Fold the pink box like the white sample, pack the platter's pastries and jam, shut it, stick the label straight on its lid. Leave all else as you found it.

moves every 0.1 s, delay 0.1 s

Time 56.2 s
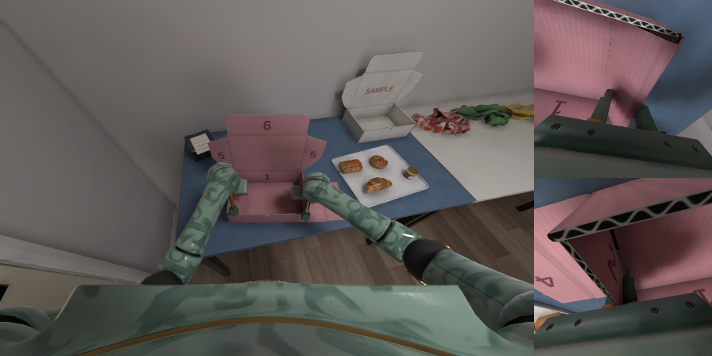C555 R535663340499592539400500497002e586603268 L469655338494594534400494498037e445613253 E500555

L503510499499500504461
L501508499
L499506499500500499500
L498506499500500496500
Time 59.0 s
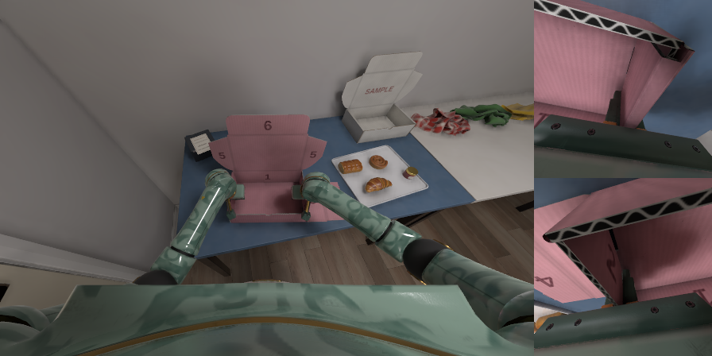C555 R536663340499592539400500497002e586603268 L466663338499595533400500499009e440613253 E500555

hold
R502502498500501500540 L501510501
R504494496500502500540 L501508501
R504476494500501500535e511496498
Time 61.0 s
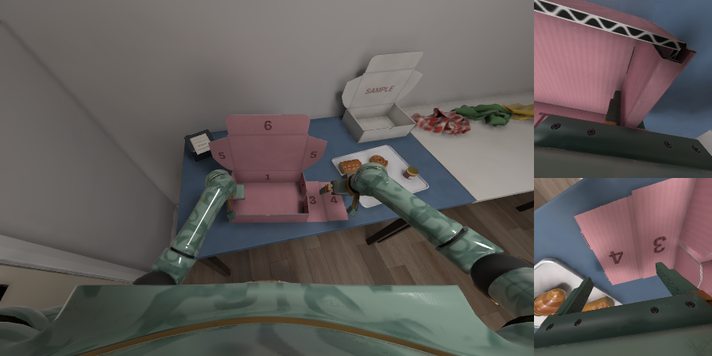C555 R567654337493594534400493498109e609593258 L466663337499594533400500499009e440613252 E500555

R502522500
R500517500
R500514500
R500512501
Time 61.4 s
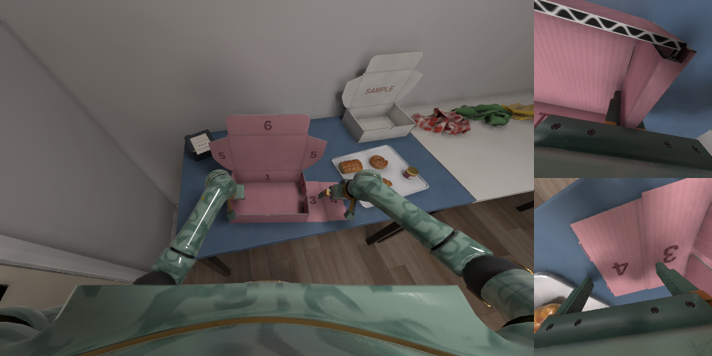C555 R568662337493594534400493499109e607596258 L466663337499594533400500499009e440613252 E500555

R500508501
hold
hold
hold
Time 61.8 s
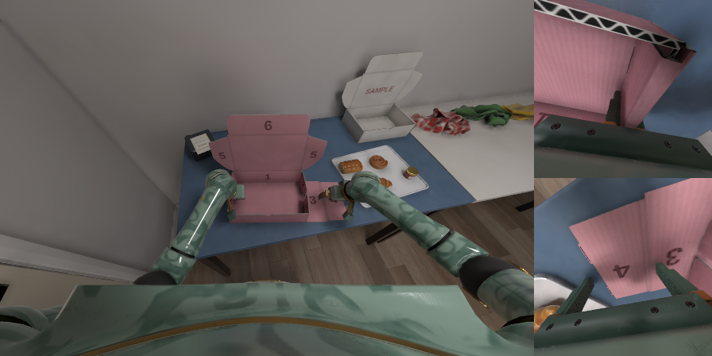C555 R569663338495594534400495500109e606596258 L467663338499594533400500499009e440613253 E500555

R498505501500500501500
R496503501
R490502501
R485501501499499502500
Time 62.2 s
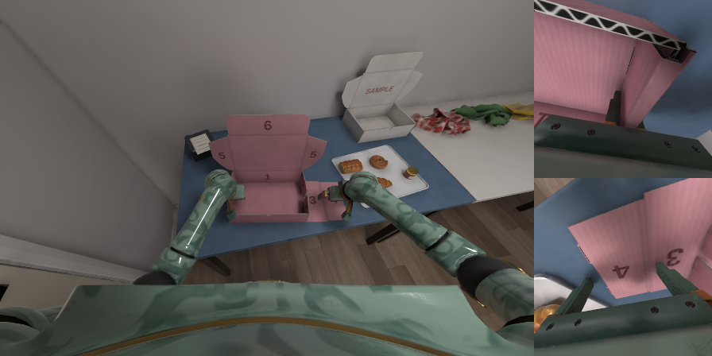C555 R568663337497594534400497500110e605597258 L466663337499594533400500499009e440613252 E500555

R486501501
R492500501
R497498501
R499495501
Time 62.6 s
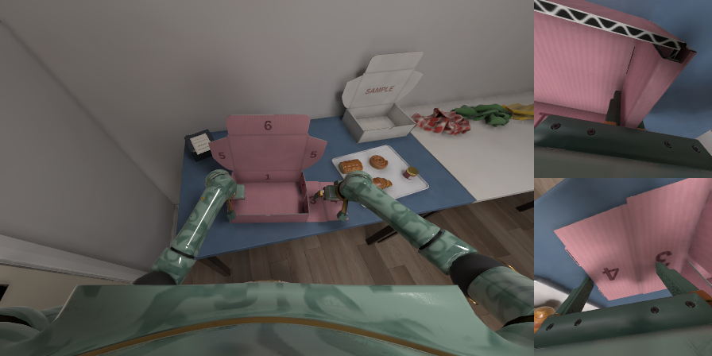C555 R564663337496594533400496499110e603598259 L466663337499594533400500499009e440613252 E500555

R498489501
R496485500
R493482500
R491481501
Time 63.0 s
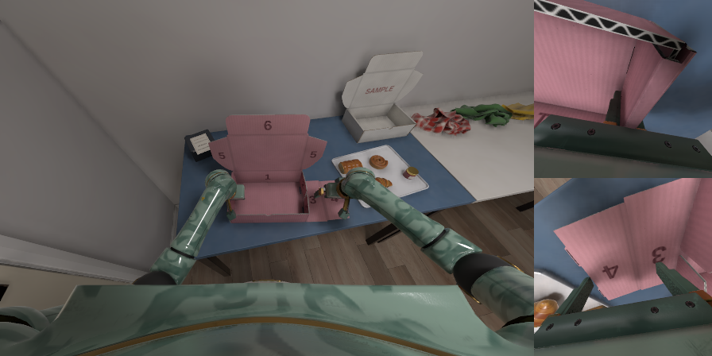C555 R563658337496594534400496499110e604597259 L466663337499594533400500499009e440613252 E500555

R487481501
R486484501
R499499501
R515517500500500504500
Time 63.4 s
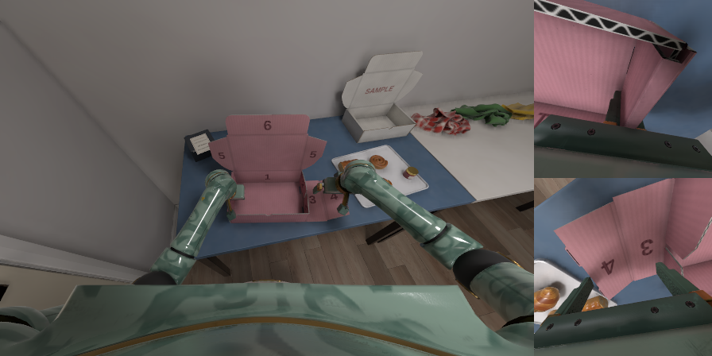C555 R560651338496594534400496499110e604596261 L466663337499594533400499499009e440613252 E500555

R518524500500500512500
R513520500500500519500
R506511500500500515500
hold
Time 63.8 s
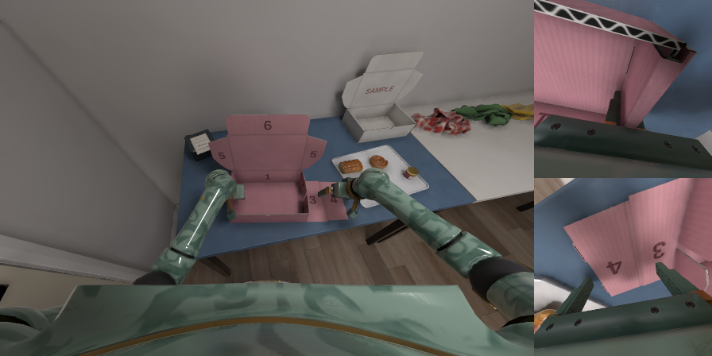C555 R567660337479592533402478500109e609595257 L466663337499594533400500499009e440613252 E500555

R500500501
hold
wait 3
R501500501
hold
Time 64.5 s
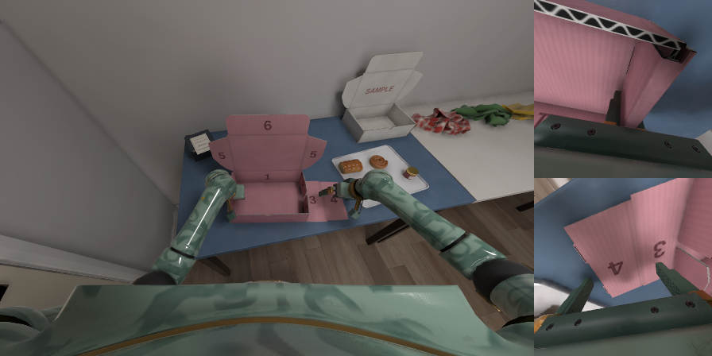C555 R567660337477591533403476500109e610594256 L466663337499594533400500499009e440613252 E500555

hold
hold
R502506501500500490500
R504511501500500482500
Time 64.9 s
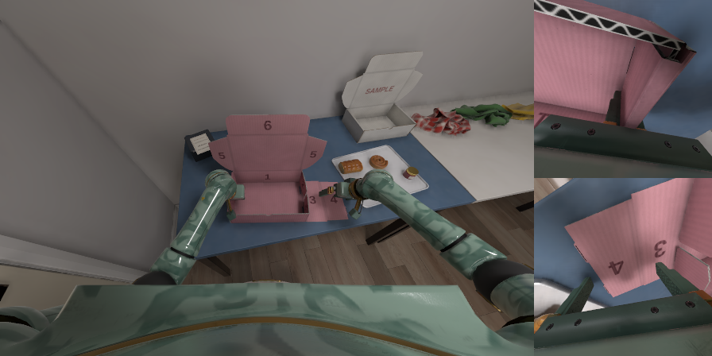C555 R567660338477591533403476499109e610594256 L466663337499594533400500499009e440613252 E500555

R502511501500500486500
R501509501
R501507500
R501507500
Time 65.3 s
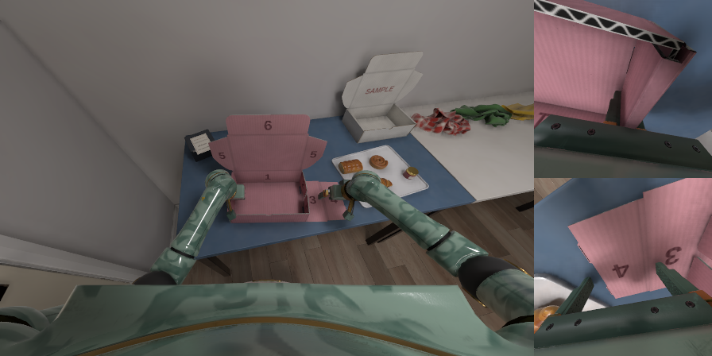C555 R568663338494594534400494500109e606597258 L466663338499594533400500499009e440613253 E500555

hold
hold
R499504500500499501500
R496503500
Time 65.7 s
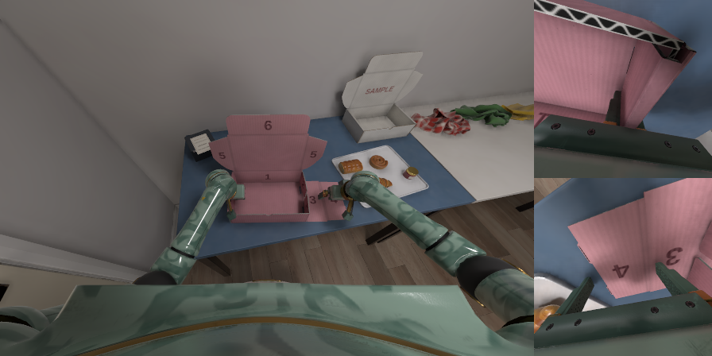C555 R568663338495594534400495500109e606597258 L467663338499594533400500499009e440613253 E500555

R492502500
R487501500499500502500
R487501500
R492500501
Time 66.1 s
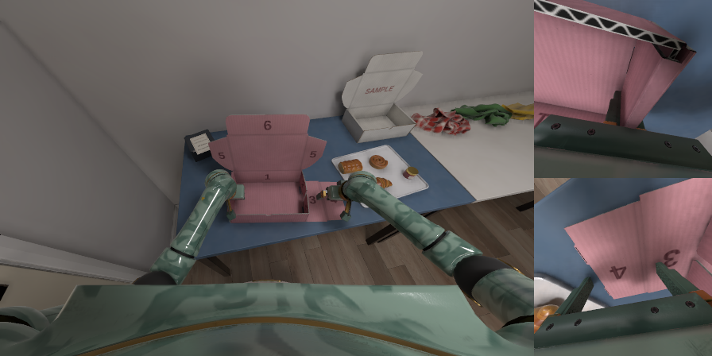C555 R566663338496594534400496499110e604598259 L466663337499594533400499499009e440613253 E500555

R496498501
R499495501
R499490500
R497485500
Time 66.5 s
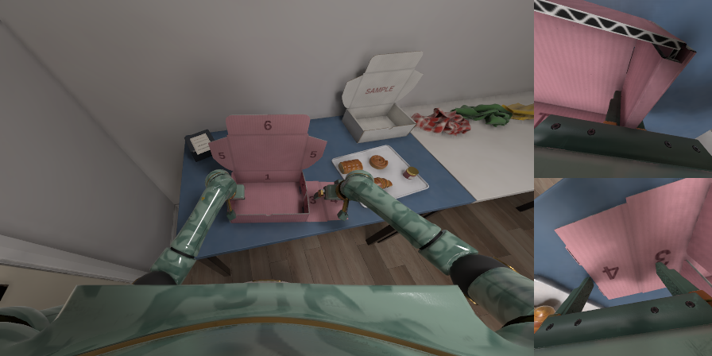C555 R564662338495594534400495499109e603598259 L466663337499594533400500499009e440613252 E500555

R495482501
R492482501
R489482501
R490484501
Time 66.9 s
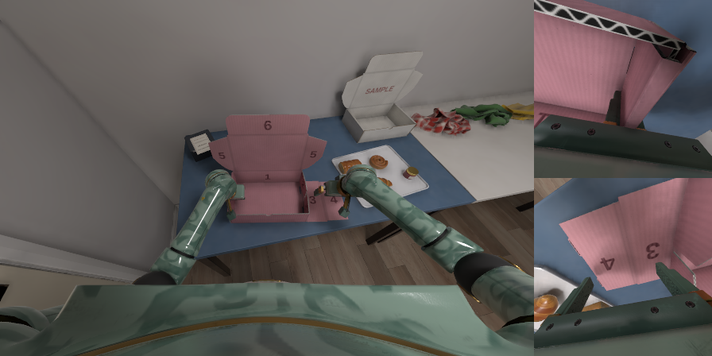C555 R562655337495594534400495499109e605597260 L466663337499594533400500499009e440613252 E500555

R504499501
R520516501500500501500
R521524500500500510500
R513520500500500519500
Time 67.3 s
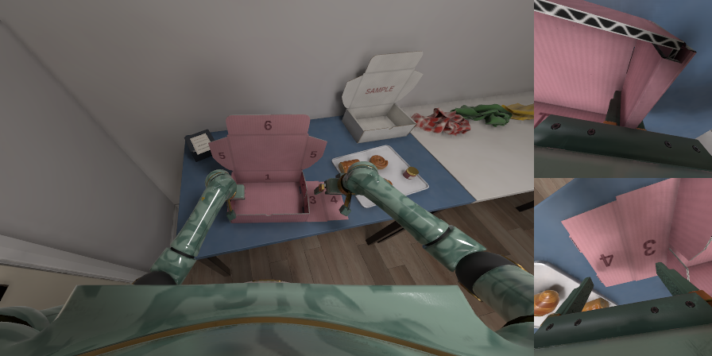C555 R564654338494594534400494499109e606596259 L466663337499594533400500499009e440613252 E500555

R506511501500500515500
hold
hold
R499500500
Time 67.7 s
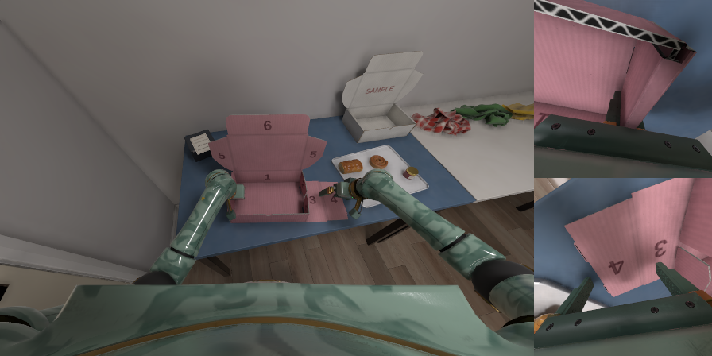C555 R567660338477591533403476499109e609595256 L466663337499594533400500499009e440613252 E500555

hold
hold
R503506500500500490500
R505510500500500482500
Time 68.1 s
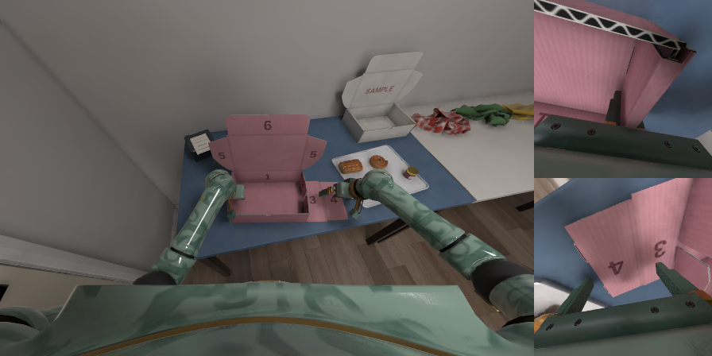C555 R567660338479592533403478499109e609595256 L466663337499594533400500499009e440613252 E500555

R503510501500500487500
R501510501500500495500
hold
hold
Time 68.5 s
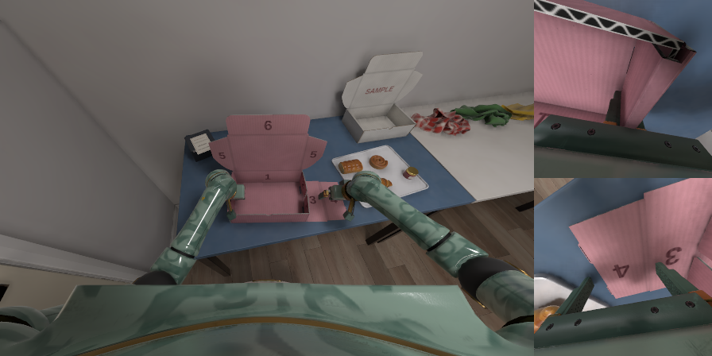C555 R568663338494594534400494499109e606597258 L467663338499594533400500499009e440613253 E500555

hold
R499504501500500501500 L500508500
R496503501500500500500 L500509500
R491502501
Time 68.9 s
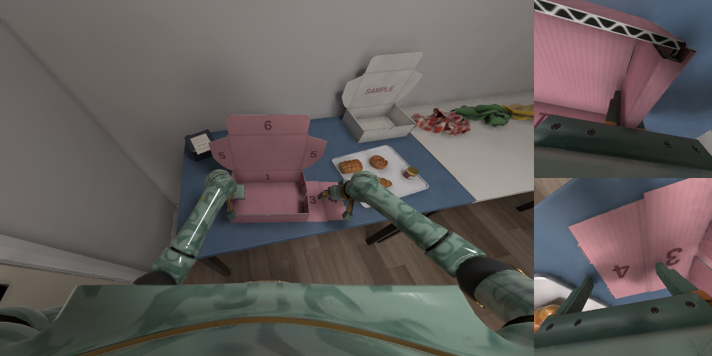C555 R568663338496594534400496500110e605597258 L466663338499594533400500499009e440613253 E500555

R486501500
R488501501
R493500501
R496498501
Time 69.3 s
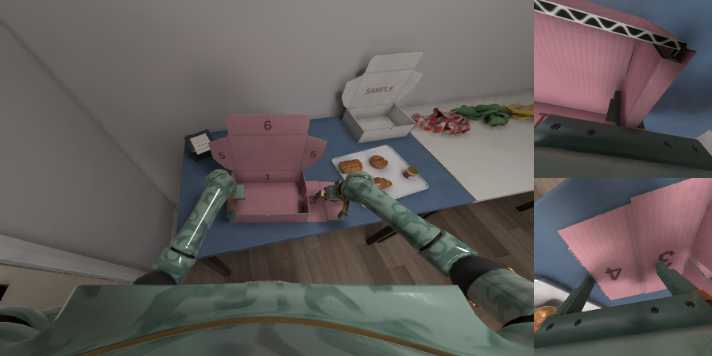C555 R565663338496594534400496500110e603598258 L466663338499594533400500499009e440613253 E500555

R498495501
R499489501
R497485501
R495483501
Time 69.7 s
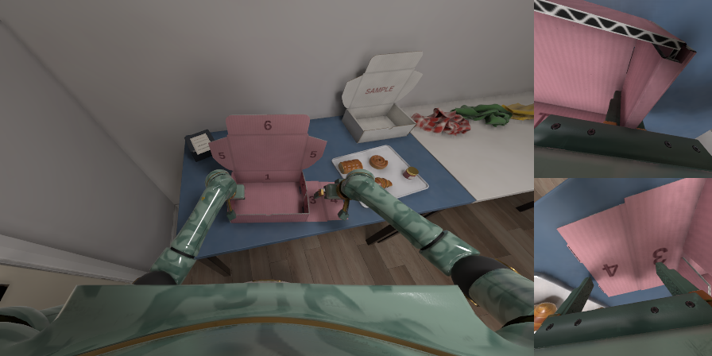C555 R563660338495594534400495499109e603598259 L466663338499594533400500499009e440613253 E500555

R493482501
R489481501
R490484501
R505500501
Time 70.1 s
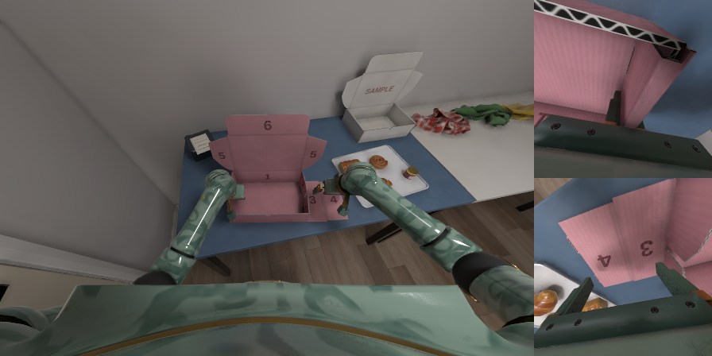C555 R560652338495594534400495499109e604597260 L466663338499594533400500499009e440613253 E500555

R520517501499500502500
R520524501499499511500
R512520501500499518500
R506511501501500514500
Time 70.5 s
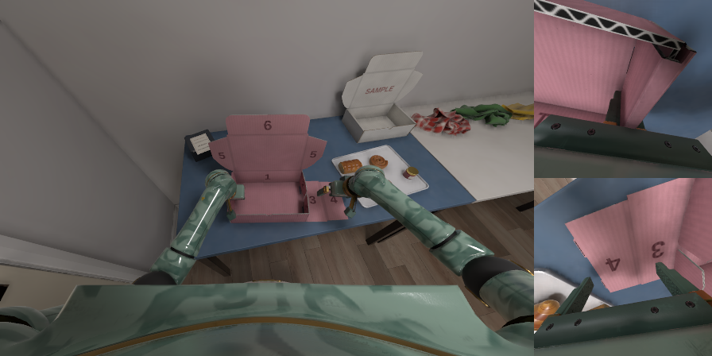C555 R566658338485593533401485499109e607596258 L466663337499594533400500499009e440613252 E500555

hold
hold
hold
R503506501499500490500
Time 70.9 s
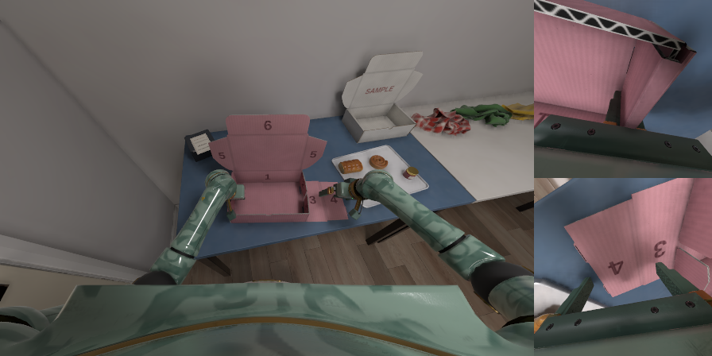C555 R567660338477591534403476499109e609595255 L466663337499594533400500499009e440613253 E500555

R505510501500500482500
R503511501500500486500
R500510500
R501507500
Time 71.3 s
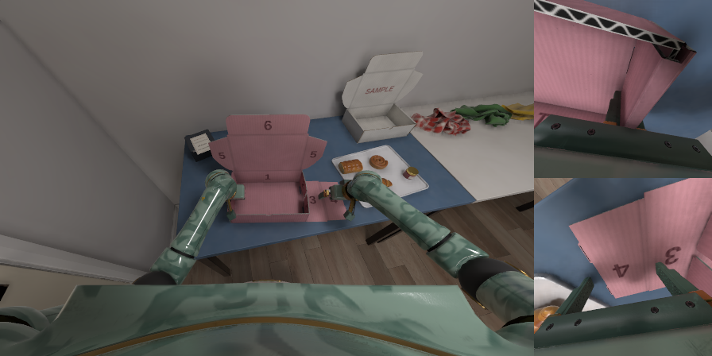C555 R568663338494594534400494499109e606597257 L466663338499594533400500499009e440613253 E500555

R501507500
hold
hold
R495504502499500501500
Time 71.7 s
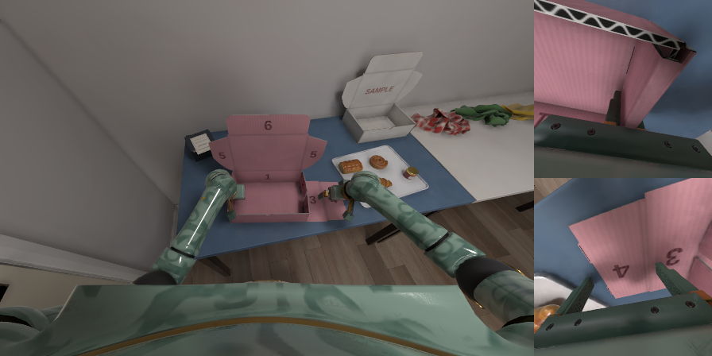C555 R568663338495594534400495499109e605597258 L467663338499594533400500499009e440613253 E500555

R490502503
R485501503500500502500
R483501502
R487501501
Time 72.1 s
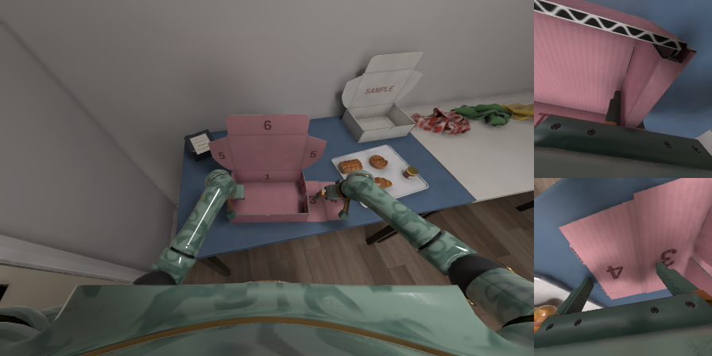C555 R565663338496594534400496499110e603599259 L466663338499594533400499499009e440613253 E500555

R492500501
R494498501 L501509500
R494494501
R493489501
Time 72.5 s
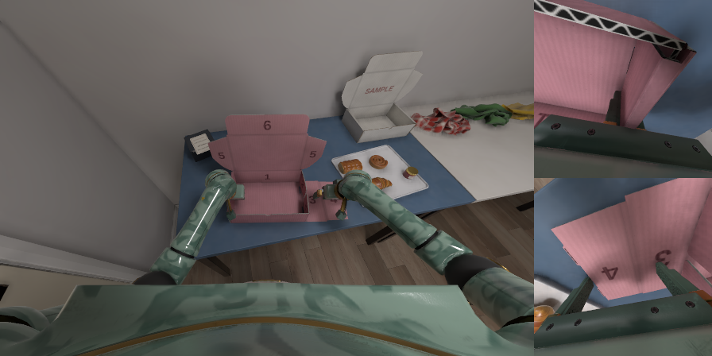C555 R563663338496594534400496499110e601599259 L466663337499594533400499499009e440613253 E500555

R491485501
R489482500
R486481500
R483481500
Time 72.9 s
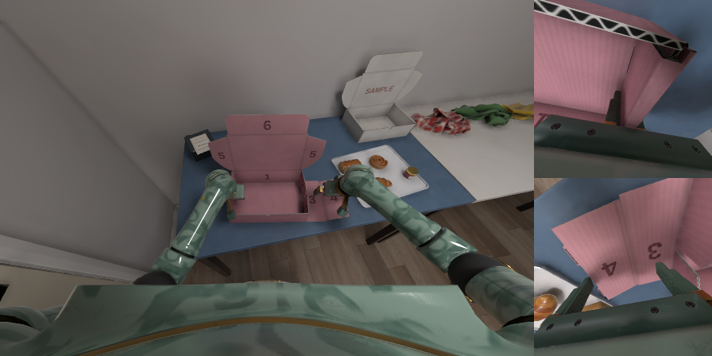C555 R562656338497594534400497499110e602598260 L466663337499594533400499499009e440613253 E500555

R483484501
R498501501
R514518501500499504500
R517524500499499513500
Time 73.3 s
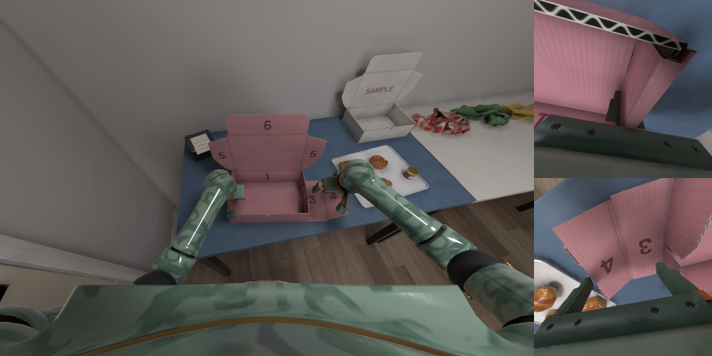C555 R561653339496594534400496499110e603598261 L466663338499594533400499499009e440613253 E500555

R511520500500500520500
R506511501500501515500
R503503501
R501500501500500501500
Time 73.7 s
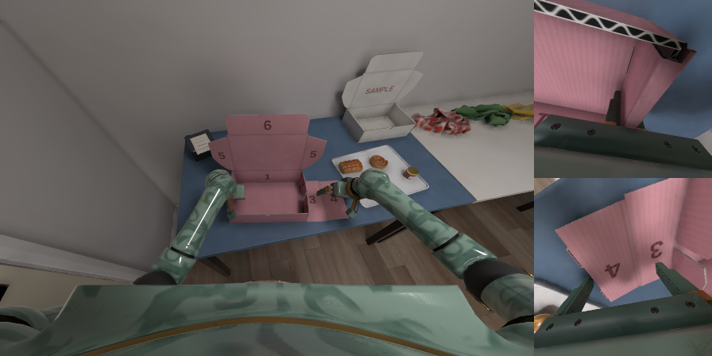C555 R565660339478592533403477499109e607596256 L466663338499594533400499499009e440613253 E500555

hold
hold
R495500502500500504500
R491497503500500507500 L501508500
